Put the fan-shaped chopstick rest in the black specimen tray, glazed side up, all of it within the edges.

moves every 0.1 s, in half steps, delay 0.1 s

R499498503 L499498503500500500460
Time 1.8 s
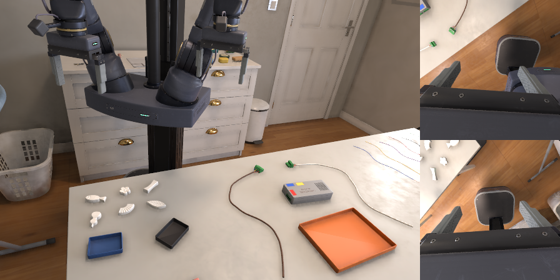C530 R424562414500600500404500527110e390483482 L513555433500600500404500527110e520479509

L491504492500500500460
L480510477500502500460
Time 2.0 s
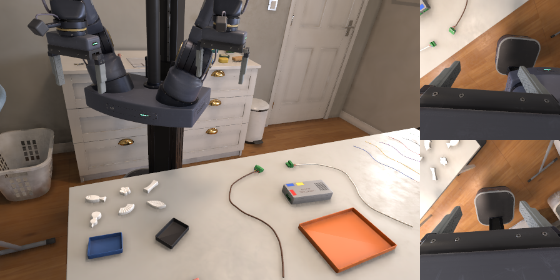C530 R424562414500600500404500527110e390483482 L513555433500600500404500527110e520479509

L464520457
L450530441500504500460
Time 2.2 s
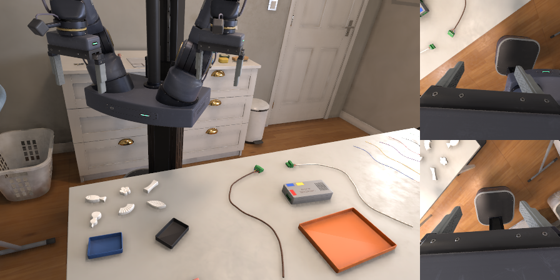C530 R424562414500600500404500527110e390483482 L510556429500600500404500527089e520478506

L442538429500504500466
L438540422498504501500
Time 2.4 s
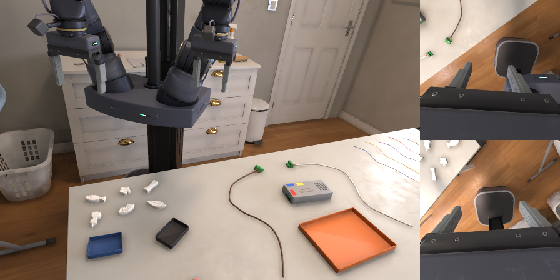C530 R424562414500600500404500527110e390483482 L503561420500600501404500529053e520478492

L438542422498504501500
L435546421498506501500
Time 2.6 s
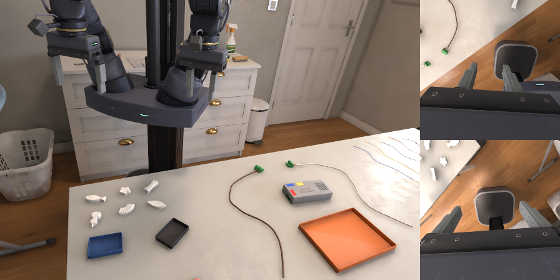C530 R424562414500600500404500527110e390483482 L497566412500600501405500530048e519478481

L438550422
L438552424498504501500
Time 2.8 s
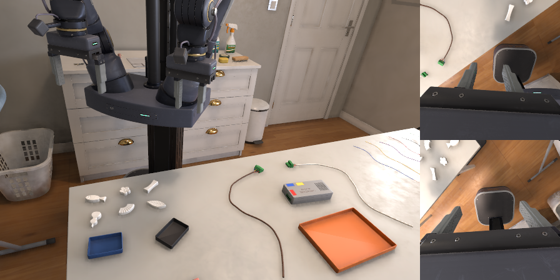C530 R424562414500600500404500527110e390483482 L491571404500600501405500532048e517481470

L439554426498504501500
L441558427498506501500
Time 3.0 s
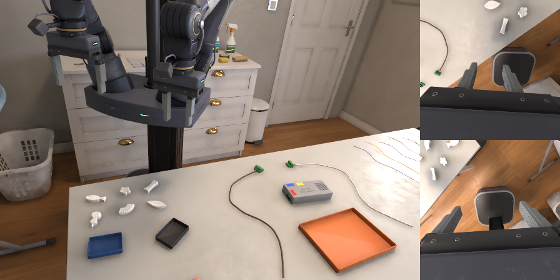C530 R424562414500600500404500527110e390483482 L486575397500600501406500533048e516482464

L444562428
L445564430498504501500
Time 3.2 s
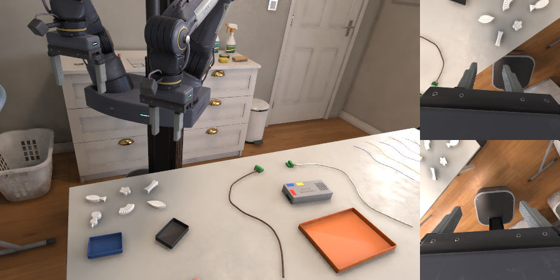C530 R424562414500600500404500527110e390483482 L479583388500600501406499535048e510488450

L448570433497504499500
L452574438497504499500
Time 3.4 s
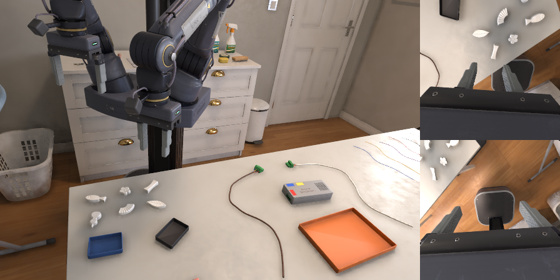C530 R424562414500600500404500527110e390483482 L474589382500600501407499536048e508491445

L456580445498504501500
L463578453498504501500
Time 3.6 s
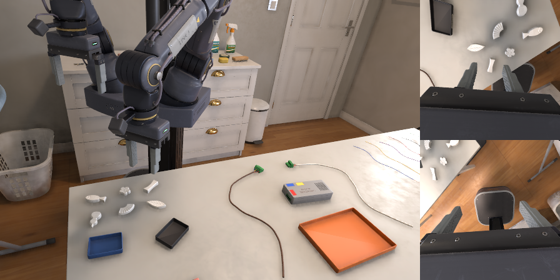C530 R424562414500600500404500527110e390483482 L469597376500600501407500537048e503497437

L473568465
L483552476
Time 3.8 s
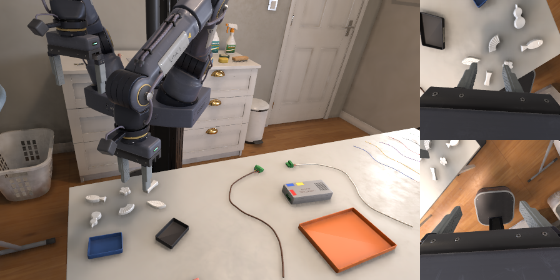C530 R424562414500600500404500527110e390483482 L466605371500600501408500538048e500503430

L492530488
L497512497
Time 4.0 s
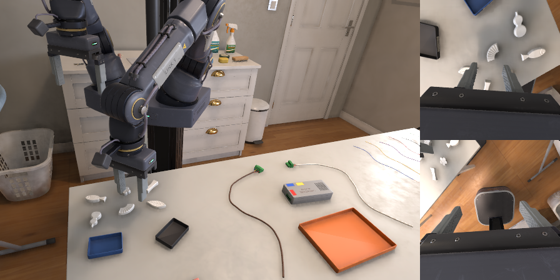C530 R424562414500600500404500527110e390483482 L464610369500600500408500539048e497508427

hold
hold
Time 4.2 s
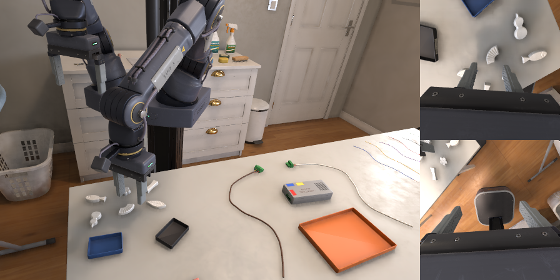C530 R424562414500600500404500527110e390483482 L464611369500600500408500539048e497509426

hold
hold
L499496503
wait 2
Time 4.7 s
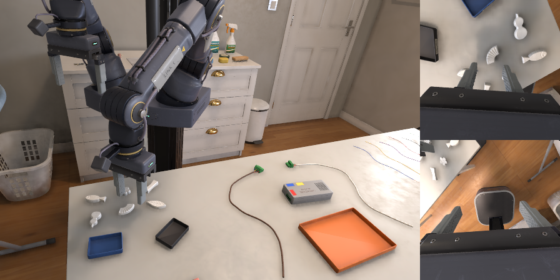C530 R424562414500600500404500527110e390483482 L464611369500600500408500539048e497509426

hold
L497506499500502500484
L494516494
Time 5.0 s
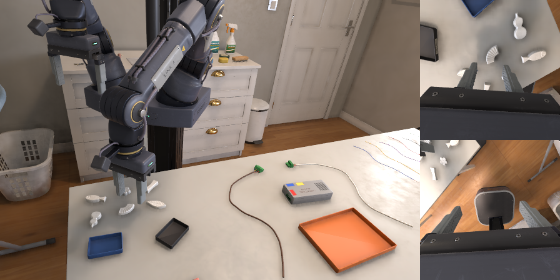C530 R424562414500600500404500527110e390483482 L464611369500600500408500539048e497509426

L494526494
L497528499
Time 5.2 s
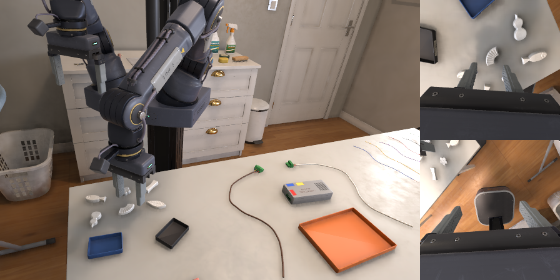C530 R424562414500600500404500527110e390483482 L463612368500600500408500539048e496510425

L501522502
L501514502
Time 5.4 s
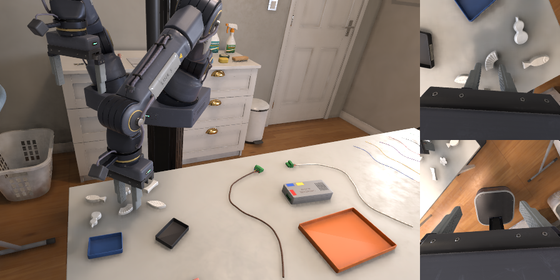C530 R424562414500600500404500527110e390483482 L463616368500600500408500539032e495513423

L501506502
hold
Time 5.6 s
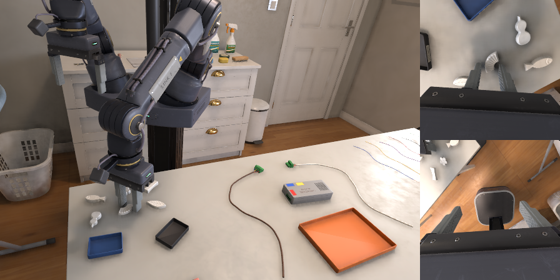C530 R424562414500600500404500527110e390483482 L463617368500600500408500539032e495513423

hold
hold
